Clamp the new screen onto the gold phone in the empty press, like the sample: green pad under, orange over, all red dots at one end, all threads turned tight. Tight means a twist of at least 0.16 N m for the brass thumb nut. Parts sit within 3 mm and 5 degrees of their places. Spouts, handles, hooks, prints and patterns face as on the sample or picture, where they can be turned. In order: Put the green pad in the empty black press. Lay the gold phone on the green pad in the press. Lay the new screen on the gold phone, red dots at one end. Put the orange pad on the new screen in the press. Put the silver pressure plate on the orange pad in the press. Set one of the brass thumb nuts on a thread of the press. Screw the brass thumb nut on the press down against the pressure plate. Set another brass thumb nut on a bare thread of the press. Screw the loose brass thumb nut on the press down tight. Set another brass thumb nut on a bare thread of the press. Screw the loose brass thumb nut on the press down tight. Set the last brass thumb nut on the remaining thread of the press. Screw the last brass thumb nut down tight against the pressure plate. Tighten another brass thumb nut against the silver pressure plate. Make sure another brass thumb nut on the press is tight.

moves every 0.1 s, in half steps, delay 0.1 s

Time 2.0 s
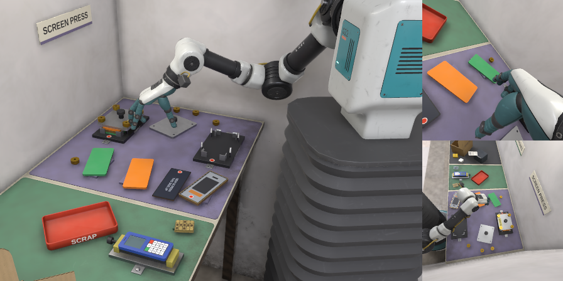C530 R465641517500600500401500489096t515488623i523605624m506606625r488550602l476560605e558616552

Rr501489468l503479457
Rr501499489l500498479
Rl501500495
Rr500500498l501500498
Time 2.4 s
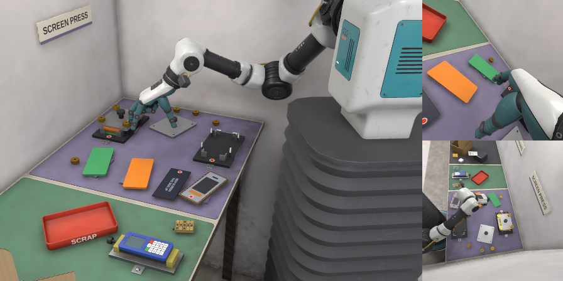C530 R465641517500600500401500489096t515488623i523606624m506606625r490539570l479538563e558617552

R503498496498500501500r500501496l500501496
R503500492495502498500r500500498l500500498
R504502487491502496500r500500498l500500498
R505504479487502496500r500501499
R507506474481504494500r500501499
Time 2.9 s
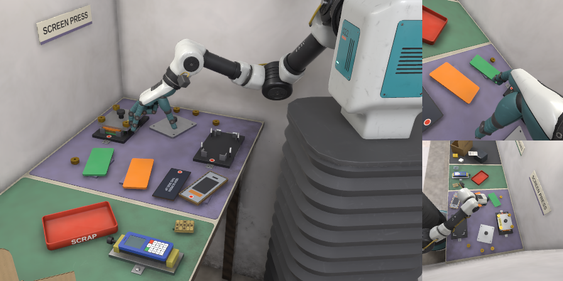C530 R466642516502600496400501490096t515488623i523606624m506606625r490539567l479539560e558617551

R509508470478506491500
R509506466472508490500
R510504459468510490500
R508500455464512487500
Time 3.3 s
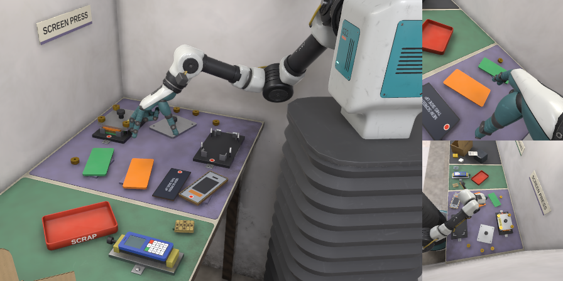C530 R468644508508597475400507495096t515488623i523606624m506606625r490540566l479539559e559618549

R506492452459516485500
R503484449453520484500
R500474448449522484500
R496464448443524482500
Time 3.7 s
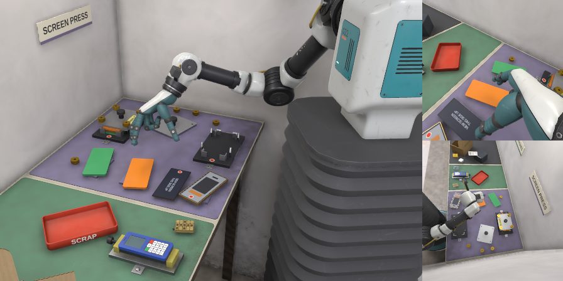C530 R469641496513582444402518504096t515488623i523606624m506606625r490540566l479539559e559620546

R491454453440528479500
R487446457438530476500
R485442463436530472500
R481436472432530468500
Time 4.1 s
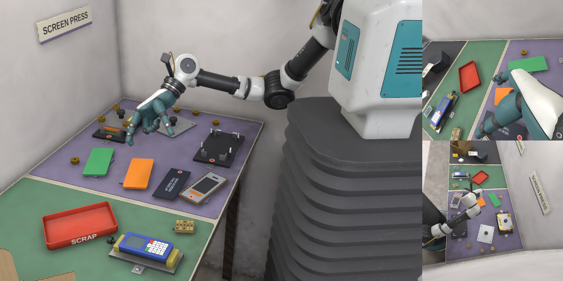C530 R466630485508546412408538512096t515488623i523606624m506606625r490540566l479539559e559622543

R476432481428530465500
R474430489426528462500
R470430500423528456500
R467434510421526453500
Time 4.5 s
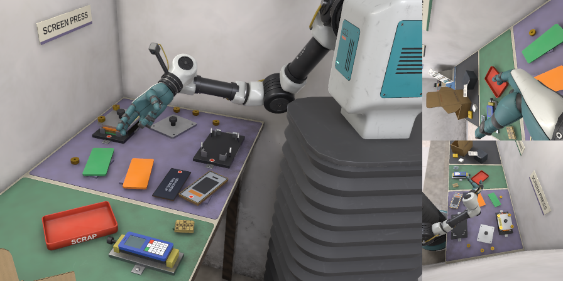C530 R461616482495500400422563504096t515488623i523606624m506606625r490540566l479539559e558623540

R465440523418524450500
R461446534414522448500
R459456542411518445500
R457466552410516443500
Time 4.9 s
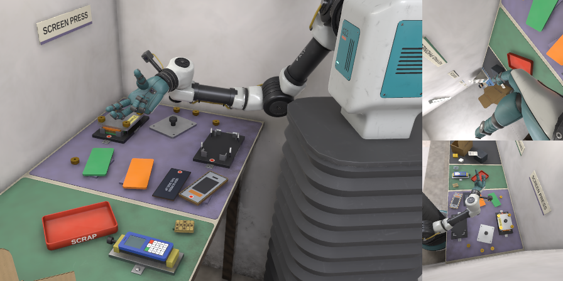C530 R450599489463444426452580464096t515488623i523606624m506606625r490540566l479539559e557624536

R454476560408516444500
R449486567403514442500
R447496571402514445500
R440504576399516444500
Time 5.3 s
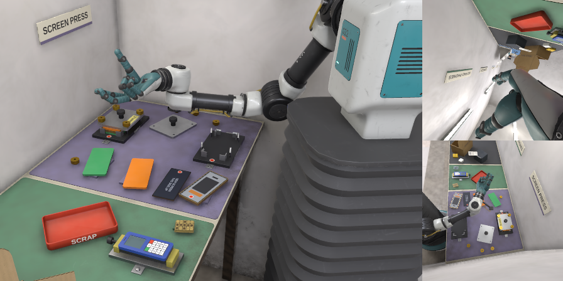C530 R437595505429433478476552418096t515488623i523606624m506606625r490540566l479539559e556625531

R439514577397516445500
R441526573395516449500
R442540566393516450500
R447552554393516450500
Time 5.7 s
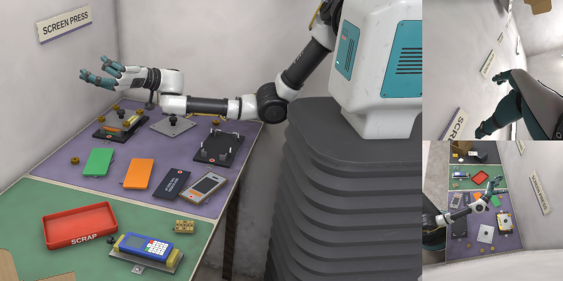C530 R425600522410464524476496403096t515488623i523606624m506606625r490540566l479539559e552625527

R455560539391516451500
R464568521392514452500
R470570502397514454500
R474566489407514456500
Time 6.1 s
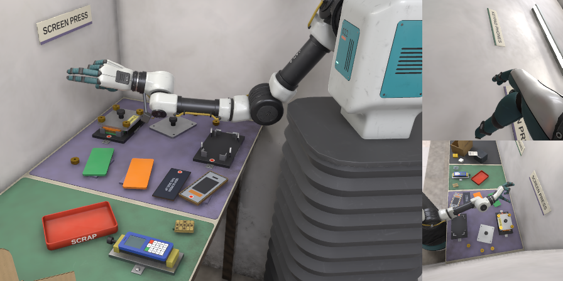C530 R414617532411527537454438436096t515488623i523606624m506606625r490540566l479539559e546623521

R479558477423514456500
R485548472439514457500
R492540468456512460500
R498530470473508462500
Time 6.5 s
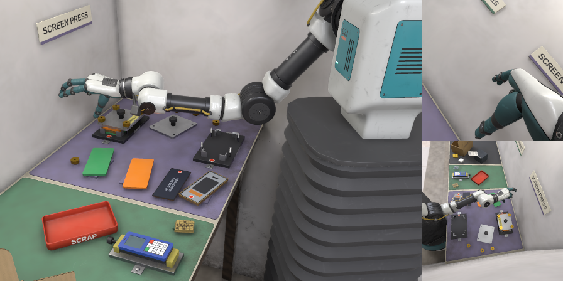C530 R409634526434574513425435486096t515488623i523606624m506606625r490540566l479539559e537618514

R500520470483506464500
R503514471490504467500
R507510474495502469500
R509506475496500471500
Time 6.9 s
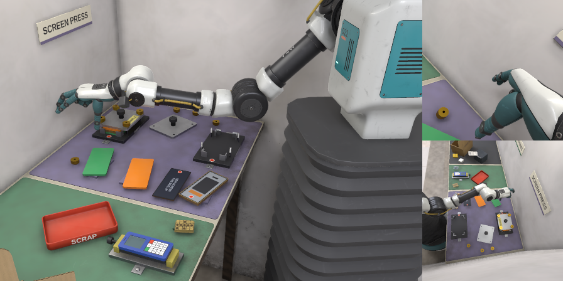C530 R410641520456590505410456497096t515488623i523606624m506606625r490540566l479539559e531614510

R511502474496500471500
R514498475497500472500
R515496477499498476500
R516496478498498479500
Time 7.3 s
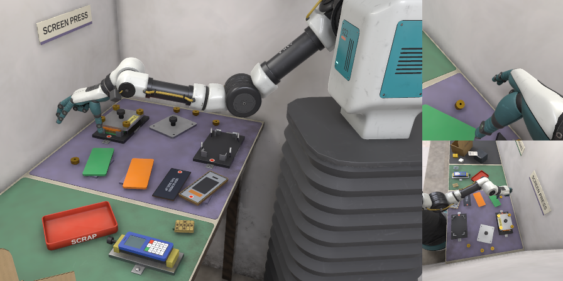C530 R413642515476597503403476498096t515488623i523606624m506606625r490540566l479539559e526609507

R516494478498498479500
R515494481497498481500
R514492484499498485500
R513492486500500487500
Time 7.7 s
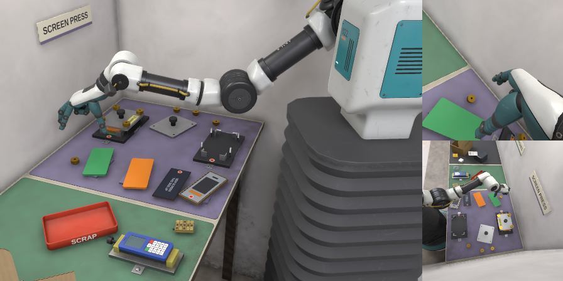C530 R416642511490599501401490496096t515488623i523606624m506606625r490540566l479539559e524606505

R511490487499500489500
R510492488500498491500
R509494491499498494500
hold
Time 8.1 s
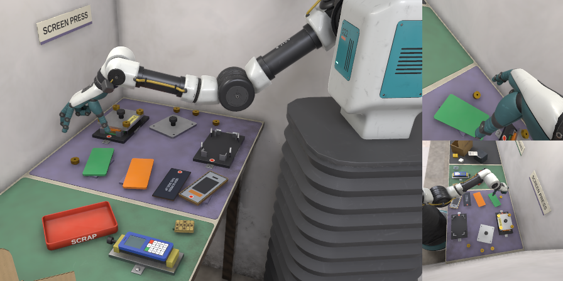C530 R419641508499600500400499495096t515488623i523606624m506606625r490540566l479539559e522604504

R504496498
hold
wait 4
R504492495
hold
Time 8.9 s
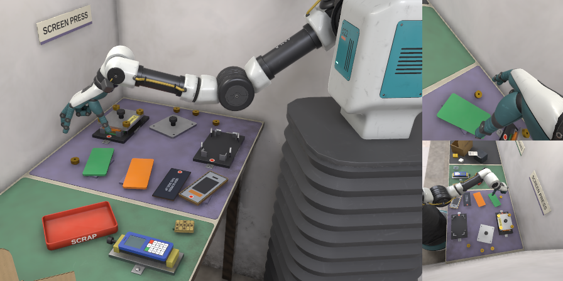C530 R419641508500600500400500495096t515488623i523606624m506606625r490540566l479539559e522604504

hold
hold
R502512499t500509501i500487501m500491500
R502530499502500499500t500512501i500485501m500488500
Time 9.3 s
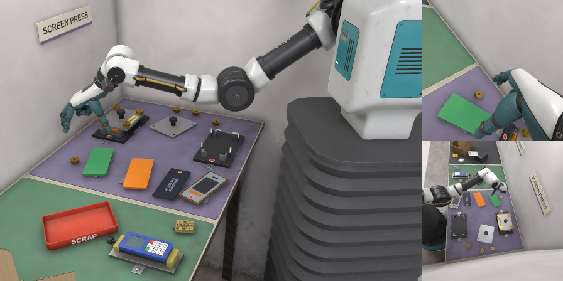C530 R419641508499600500400499495096t515488623i523605624m506606625r490540566l479539559e522604504

R504548498t500513501i501487500m500488500
R504556498t500512500i501489500m500488500
R504556498t500511500i500495500m500488500
R502548499500500500500t500505500i500495500m500495500
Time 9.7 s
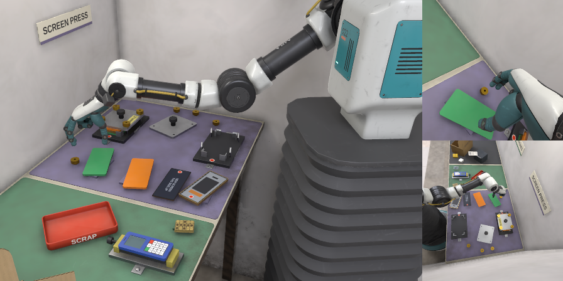C530 R420654508500600500400500495065t515506624i524585625m506587625r490540566l479539559e523605503

R502536499t500501500i499500500
R502522499t500509500i500494500m500496500r500500499l500500499
R504510498t500502500i500499500m500497500l500501500
Rt500511499i500494500m500494499r500500498l500500499
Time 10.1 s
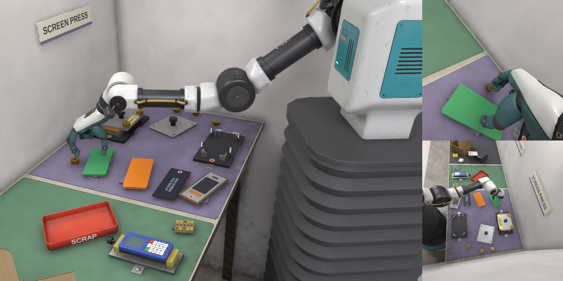C530 R420660508500600500400501495055t515513625i524581625m506583625r490540566l479539559e523605503

Rt500498500i500502500m501500500r500500501l500500501
Rt500497500r500500501
R505496497
R516500492i500501500m500501500
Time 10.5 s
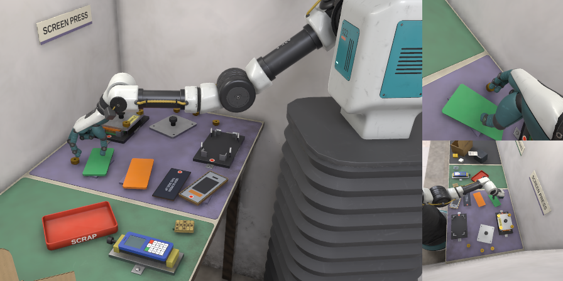C530 R420660508500600500400500495057t515511624i524583625m507583625r490540566l479539560e523605503

R529504487499502503500
R530510489
R522516491
R511514494
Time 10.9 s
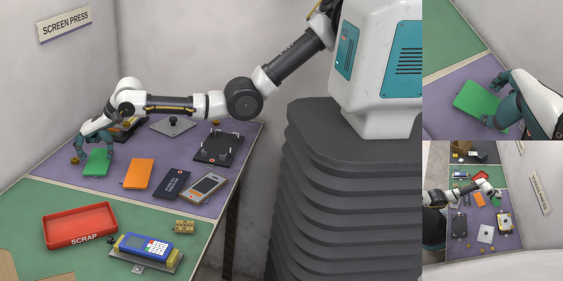C530 R425663505499600500400499496058t515511624i524583625m507583625r490540566l479539560e529611502

R504510498
R502504499
hold
Rt500501500i500494500m500494500
Rt500502500i500499500m500499500
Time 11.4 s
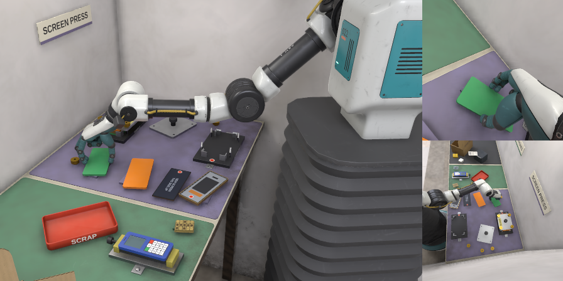C530 R425665505499600500400499496058t515510624i524583625m507583625r490540566l479539560e529612502

Rt500507500i500497500m500497500r500500498l500500499
Rt500511499i500497499m500496499r500500497l501500497
Rt501511499
Rt501510499i500496500m500495499r500500497l501501497
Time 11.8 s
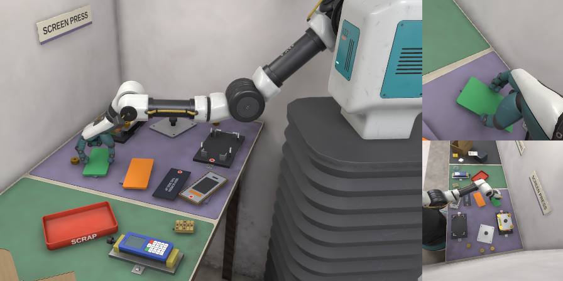C530 R425665505499600500400499496050t515516624i524579625m507581625r490540564l479539558e529612502

Rr500500497l501500497
hold
Rr500500497l500500498
R502498499l500500498
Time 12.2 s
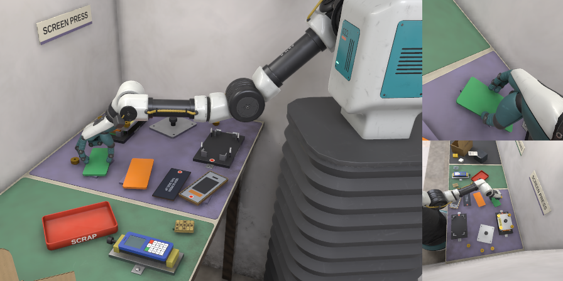C530 R425665505499600500400499496049t515516624i524579625m507581625r491540561l479539555e529612502

R502484499r499500497l500500498
R502468499
R501454497r500501498l500501499
R504452498502500499500
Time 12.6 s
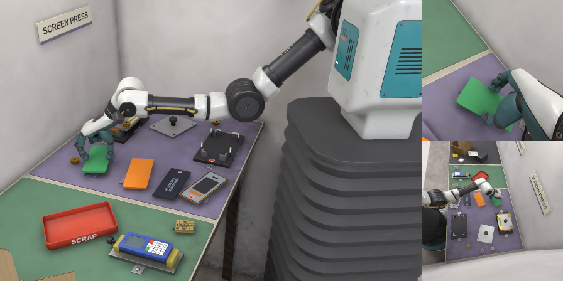C530 R425660505499600500400499496049t515516624i524579625m507581625r490540558l479540552e529612502

R504458498
R501468497r499501499l500501499
R501482497499500498500
hold
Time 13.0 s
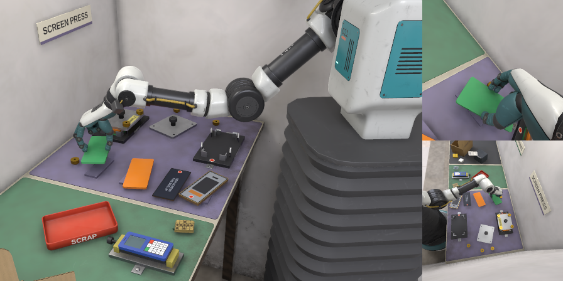C530 R425653505500600500400500496049t515516624i524579625m507581625r490541557l478541551e528611502

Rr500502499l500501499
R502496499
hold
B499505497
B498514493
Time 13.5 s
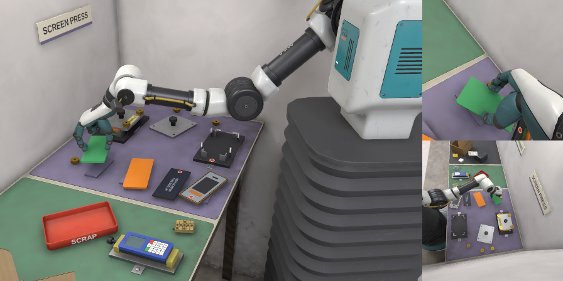C530 R425653505501600500400501496049t515516624i524579625m507581625r490543556l478542551e529611502

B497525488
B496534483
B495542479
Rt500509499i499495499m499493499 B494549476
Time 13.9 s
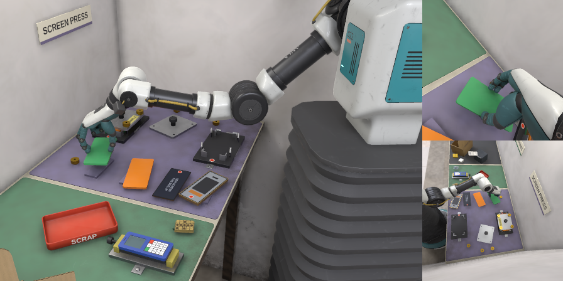C530 R430653501501600500400501500042t516521624i524577625m507578624r490543556l478542551e534611491

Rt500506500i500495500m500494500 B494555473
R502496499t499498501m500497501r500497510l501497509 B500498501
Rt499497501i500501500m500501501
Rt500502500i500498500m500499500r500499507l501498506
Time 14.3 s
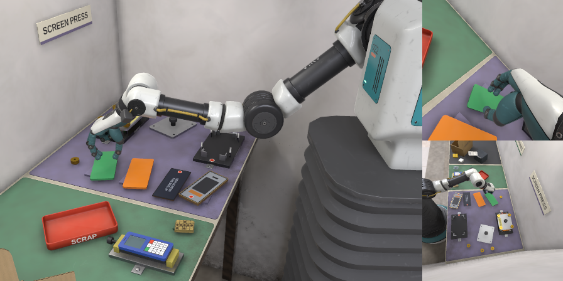C530 R435650488500600503400499504032t515525624i524572625m506573625r490541561l479540555e534610485

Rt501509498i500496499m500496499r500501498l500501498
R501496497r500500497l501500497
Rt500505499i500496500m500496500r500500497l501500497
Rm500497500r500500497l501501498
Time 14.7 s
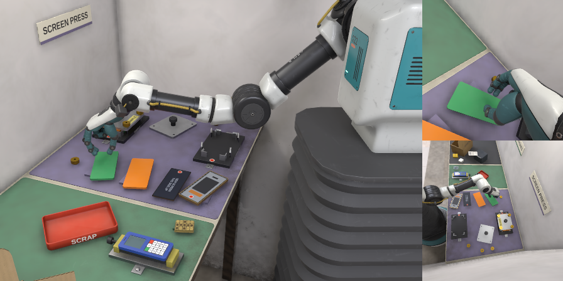C530 R432654502501600499400501503022t516532622i524569624m506569624r490540562l479539556e536611488

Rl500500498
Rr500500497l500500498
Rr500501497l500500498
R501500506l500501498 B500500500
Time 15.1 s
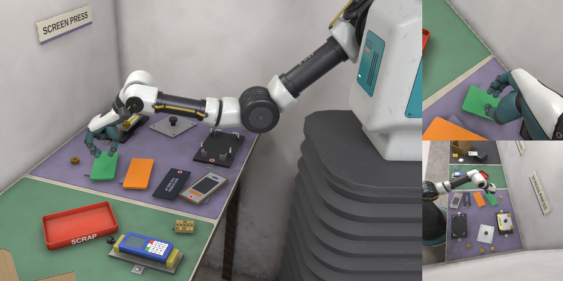C530 R433653496501600500400501503020t516532623i523567625m506567624r490540559l479540553e535611487

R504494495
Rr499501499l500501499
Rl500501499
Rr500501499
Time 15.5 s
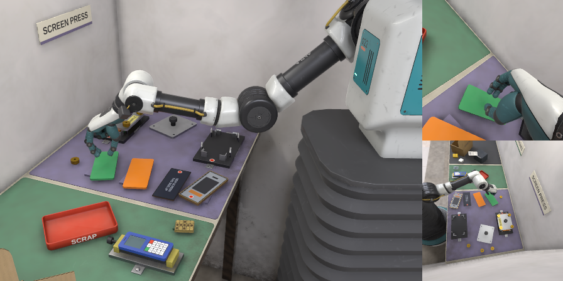C530 R434653497501600500400501503020t516532623i523567625m506567624r490542557l478541552e536611487

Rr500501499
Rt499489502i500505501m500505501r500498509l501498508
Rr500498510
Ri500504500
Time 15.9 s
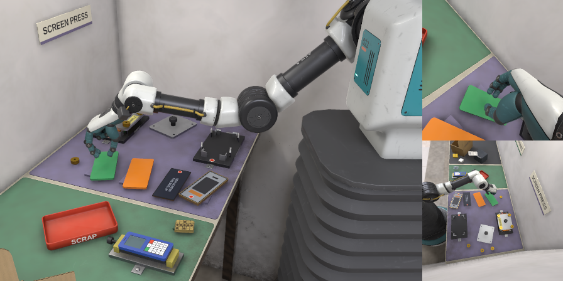C530 R433653497501600500400501503027t515527624i523570626m506569625r490541561l479540555e536611487

Rt500498500i500500499m500500501r500500502
R500498500500496500500t500489500i500511500m500511500r500500501
R497502506500490500500t500488500i500512500m500512500
R493508513500486500500
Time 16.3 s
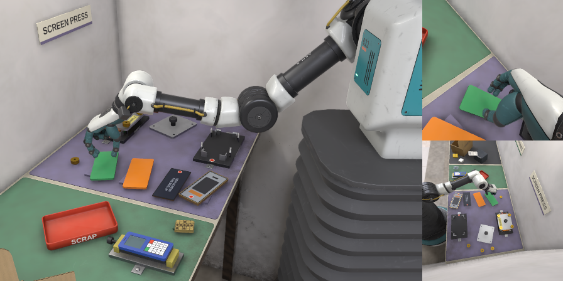C530 R433653497501600500400501502038t515521624i524573625m506574626r490540566l479539559e536611487

R490512516501484502500
R493514513501486502500
R497516508500492500500
R500510504500496500500
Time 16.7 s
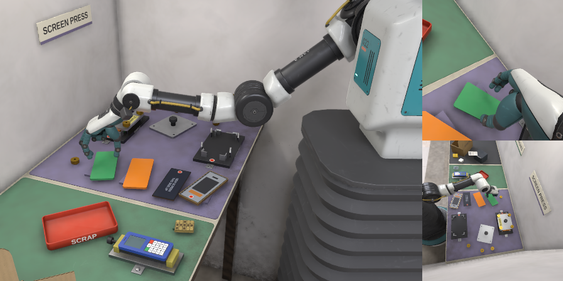C530 R431657500500600500400500491058t515511625i523583625m506583625r490540566l479539559e533608491

R500502500
hold
hold
R504498498
R503508496499500503500
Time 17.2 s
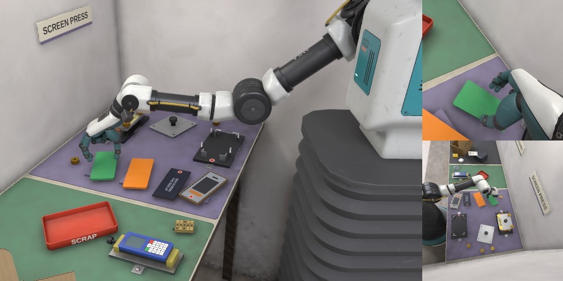C530 R431659501501600500401501489058t515510624i523583625m506584625r490540566l479539559e533607491

R504518495500500504500
R504520495
R503516496
R502512499
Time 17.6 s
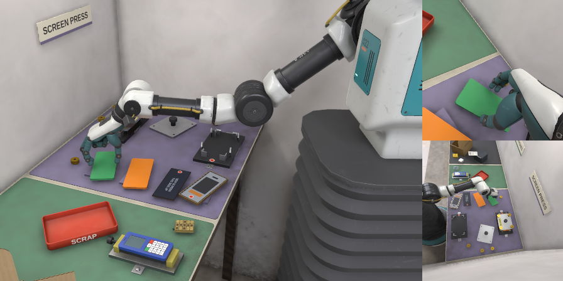C530 R431663500499600500401499489058t515510624i523583625m506584625r490540566l479539559e534608491

R502508499
R502502499
hold
hold
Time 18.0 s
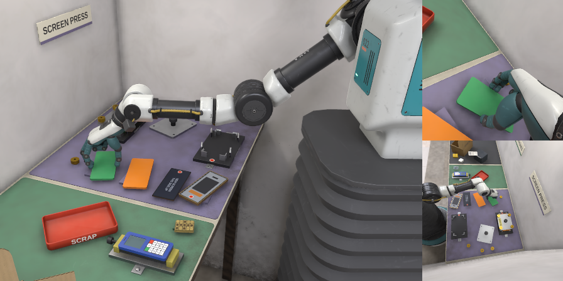C530 R431665500499600500401499489058t515510624i524583625m506584625r490540566l479539559e533608491

Rt500507500
Rt501503500i500499500m500499500
Rt501507499i500496500m500497499r500500498l500500499
Rt501508499m500496499r500500497l500500497
Ri500496500
Rt500506500i500496500m500496500r500500497
Rt500507500i500495500m500496500r500500497l500500498
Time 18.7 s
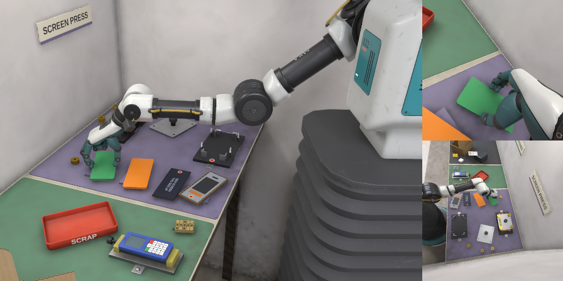C530 R431665500499600500401499489052t515515624i524581625m506582625r490540563l479539557e533608491

Rt500508500m500496500l501501498
Rr500500497l501501498
R502498499t500508499l500501498
R502486499r500501497l500500498
